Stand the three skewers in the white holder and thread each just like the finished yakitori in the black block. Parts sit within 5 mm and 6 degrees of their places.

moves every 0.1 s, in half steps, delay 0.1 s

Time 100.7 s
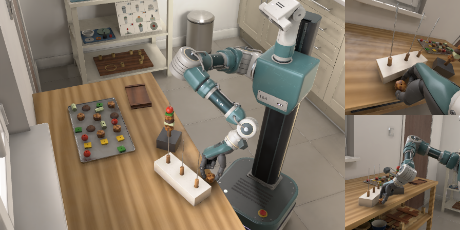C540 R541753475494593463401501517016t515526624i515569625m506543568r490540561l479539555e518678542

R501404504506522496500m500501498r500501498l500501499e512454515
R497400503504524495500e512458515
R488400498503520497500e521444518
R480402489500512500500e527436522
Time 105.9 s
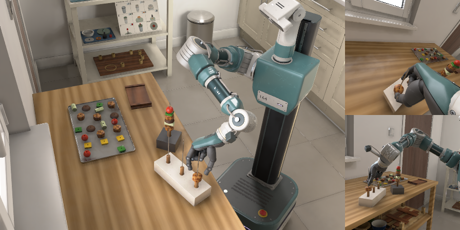C540 R528725461488593465406500534026t515519624i515575625m506543569r490540561l478540556e526665543

R513392506499494497500m500500504r500500502
R516404516499490496500r500500502l500500502
R508426534500492494500r500500502
R492450550500494494500r500500502l500500501
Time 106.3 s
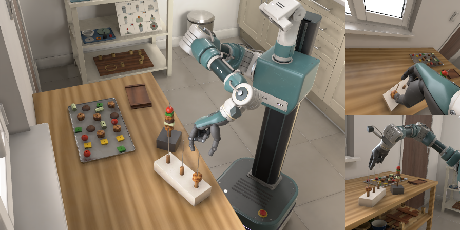C540 R530706462491593464405502530027t515518624i515576625m506543574r490539563l479539559e527658547

R465476566500502494500r500501501e463490566
R443492576502508494500r500501501e457498572
R430502584504514495500e456506576
R427504585503516497500e458512576
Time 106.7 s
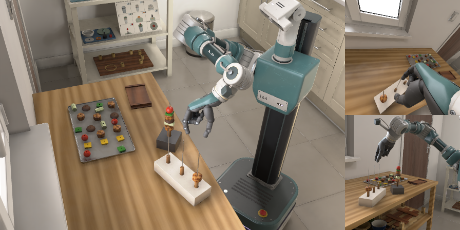C540 R524700475495593464405506530027t515518624i515576625m506543574r490540565l479539560e520655560

R427506587503516497500e459516577
R427504585503516497500e463518578
R427506587503516497500e468522578
R427506587503516497500e471526579
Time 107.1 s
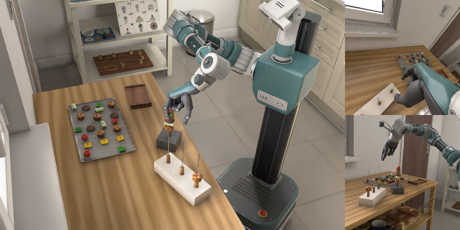C540 R508701493494594466409509540027t515518624i515576625m506543574r490540566l479539560e511658577

R427504587503516497500e476528578
R427504585503516497500e481528576
R427504585503516497500e484530573
R425504585503516497500e487534571
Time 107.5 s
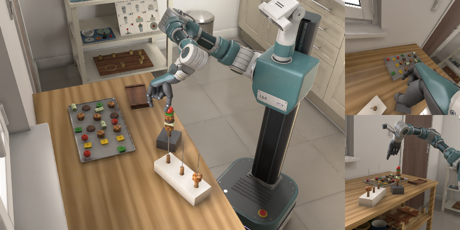C540 R492703511493595468414510550027t515518624i515576625m506543574r490540566l479539560e506664594

R425504587503518497500e490534568
R427506587503518497500e493536565
R429508586503516499500e496538562
R432514585502514501500e499540561
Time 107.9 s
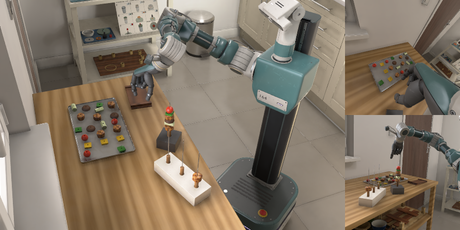C540 R476704529492595471421512560027t515518624i515576625m506543574r490540566l479539560e504670608

R439528583502510501500e499546561
R446544579501508503500e500554563
R453560577500504506500e505560567
R458570575501502511500
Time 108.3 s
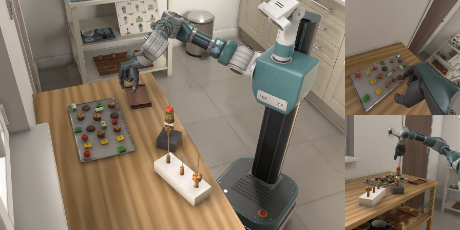C540 R462710546490596472426512566027t515518624i515576625m506543574r490540566l479539560e504680620

R461574573501500511500
R461576573501500509500
R459576573501500509500
R461574573501500511500
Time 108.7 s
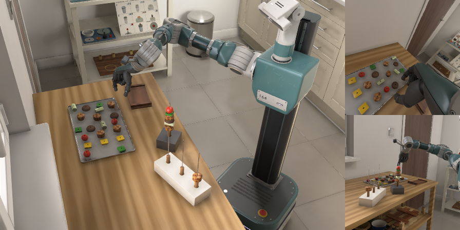C540 R453725561484595472426507567027t515518624i515576625m506543574r490540566l479539560e506694634

R461574573499502510500
R464574570499500508500
R470568558500500506500
R479558544500500506500
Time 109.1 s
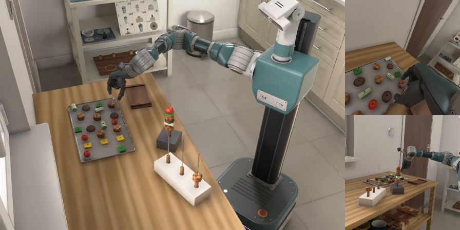C540 R444741576478593472426502567027t515518624i515576625m506543574r490540566l479539560e512707645

R487540525
R496524511
R501510503
hold
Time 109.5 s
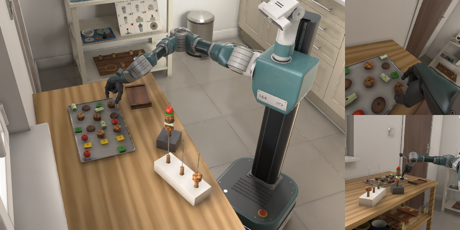C540 R440751582475593472426500567027t515518624i515576625m506543574r490540566l479539560e516711648

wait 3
R502496501
R500496500
hold
hold
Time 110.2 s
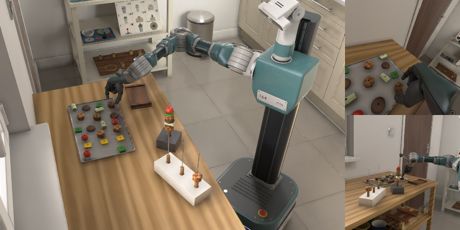C540 R440751582475593472426500567027t515518624i515576625m506543574r490540566l479539560e516712648

hold
R499502502
R497508503
R494518504
R494526504501500503500
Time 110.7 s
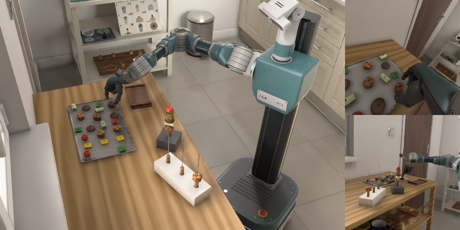C540 R439752583475593472426500567027t515518624i515576625m506543574r490540566l479539560e516711648

R497526503
R499524502500500500500e499494502
R502516501e498492499
R503508499e499492502
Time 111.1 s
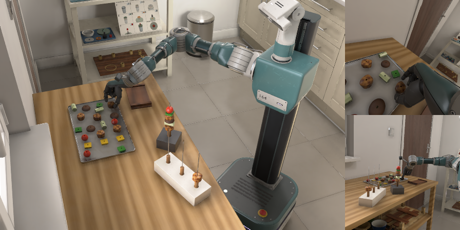C540 R438757583475593473426500567027t515518624i515576625m506543574r490540566l479539560e516711648

hold
hold
hold
R504500501t500505500i500496500
R506500502
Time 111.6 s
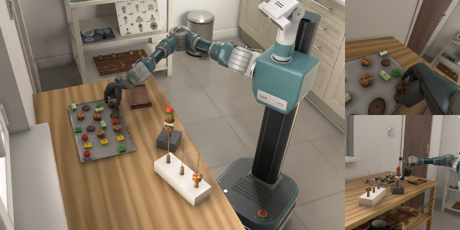C540 R438758583475593472426500567027t515518624i515576625m506543574r490540566l479539560e515710648

Rt500505500i500496500
Rt500504500i500496500
Rt500504500i500496500
Rt500504500i500496500
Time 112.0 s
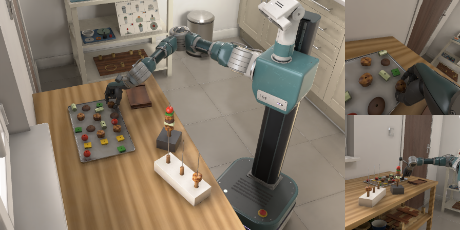C540 R438759583475593473426500567019t515523624i515571625m506543574r490540566l479539560e516710648

Rt500501500i500499500
Rt500504499i500496499m500500499r500500499l500500499
Rt500506499i500494499m500500497r500500497l501500497
R503496499t501507499i501493499
R503490499m500500497r500500497l501500497
R503480499i501493499m500500497r500500497l500500498
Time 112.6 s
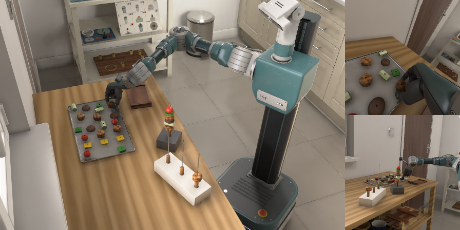C540 R438758583475593473426500567016t515526625i515569625m506544571r490540563l479539557e516710648

R509466492499498502500t500507498m500500497l500500498
R518452483m500500497r500501498l500501498
R532442467497496503500
R546436450496494505500m500501498r499501498l500501498
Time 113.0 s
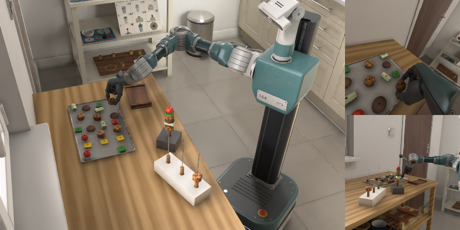C540 R440751581474592472425499567015t515526624i515569626m507544568r491540560l479540554e516710648

R558434439494492504500
R563434432494490506500
R566434429494490506500
R566436427494490506500
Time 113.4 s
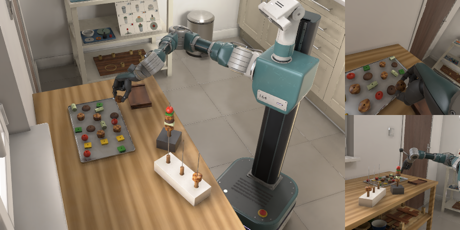C540 R452738568472590467421498562016t515526624i515569626m506545566r490541558l478541553e513707646

R566436429494490504500
R566436429494490504500
R566434429494490504500
R566434429494488506500e479454455
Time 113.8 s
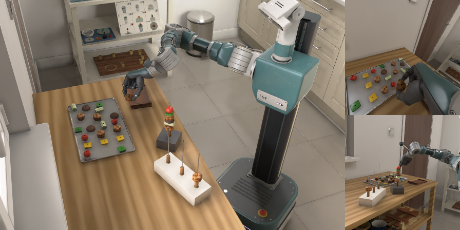C540 R465724553471588461417498556016t515526624i515569626m506545566r490541558l478541553e508701639

R566434429492488506500e482450454
R566434429492490504500e482446446
R566438427495490503500e484442440
R565442427495490503500
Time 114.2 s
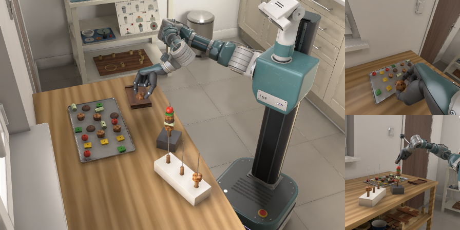C540 R478711539472585455414497550016t515526624i515569626m506545566r490541558l478541553e504691628

R566452423497490501500
R566466417500490500500
R566480410505490497500e499444407
R567492406508492494500e506442399
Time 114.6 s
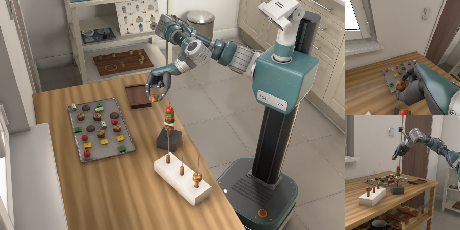C540 R492702522474584453410497544016t515526624i515569626m506545566r490541558l478541553e502678611

R566496404509492492500e519436399
R566500404511492493500e533430401
R565498406510492495500e541436402
R565498406510492495500e540454399
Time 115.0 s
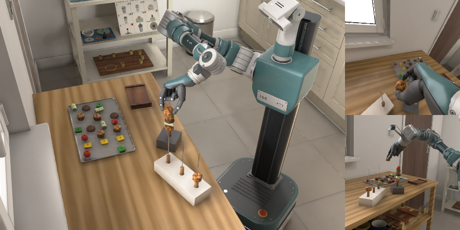C540 R505702502481589458408498539016t515526624i515569626m506545566r490541558l478541553e506665590

R561498413510492495500t501506499m500500499r500501500e536476405
R553500423508492494500e532488416
R540498444506494496500
R528498465
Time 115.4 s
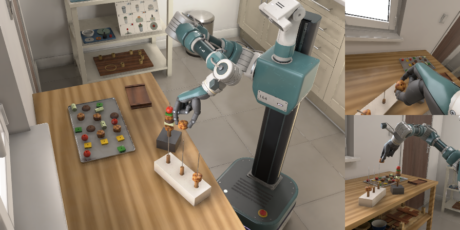C540 R517702485486592464406499534016t515526624i515568626m507545565r490541558l478541553e514658570

R514500484
R506500496
R502498501
hold
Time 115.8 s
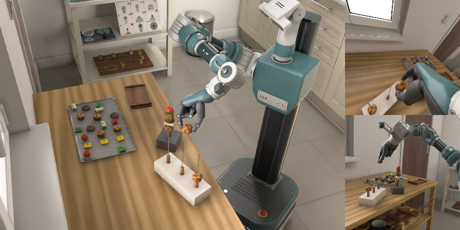C540 R519702482487593464406500533016t515526624i515568626m507545565r490542558l478541553e516657565

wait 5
R504498501502500501500
R503498499
R500500494
R496500486
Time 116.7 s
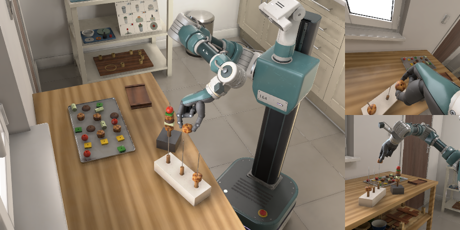C540 R519702482487593465406499533016t515526624i515568626m507545565r490542558l478541553e516657565

R491500478
R489502471
R490506473
R496510482
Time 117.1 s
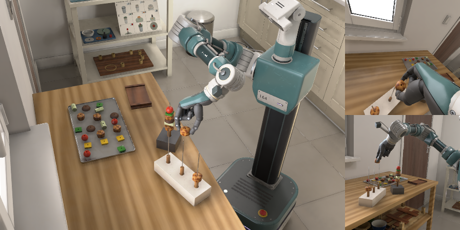C540 R517702478487593465406499533016t515526624i515568626m507545565r490542558l478541553e517658562

R499512491
R501516498
R502524501
R504534501e494510498
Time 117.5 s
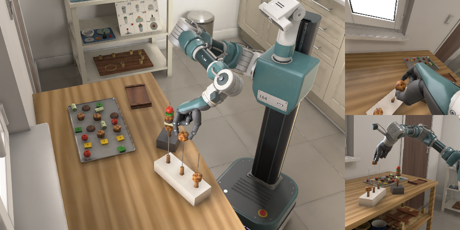C540 R516705475487593465406499533016t515526624i515568626m507545565r490542558l478541553e517660560

R504548499e493516496
R504560501e490522492
R504572501500498500500e486528491
R504576501
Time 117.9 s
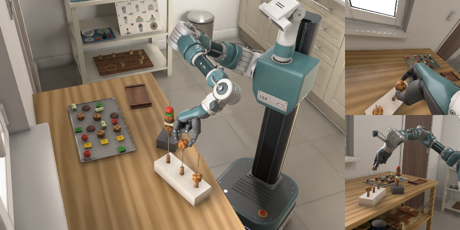C540 R516714475487593465406499533016t515526624i515568626m507545565r490542558l478541553e516663558

R504576501
R504574501
R502564501
R504550501
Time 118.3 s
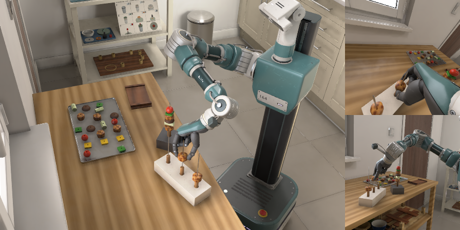C540 R516730475487593465406499533016t515526624i515568626m507545565r490542558l478541553e513670556

R504530501e498512493
R502516501e499506496
R503506499e501502498
hold
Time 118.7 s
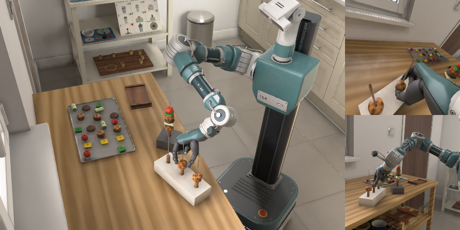C540 R516738475487593465406499533016t515526624i515568626m507545565r490542558l478541553e512673554

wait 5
R504500501
hold
hold
R503500499
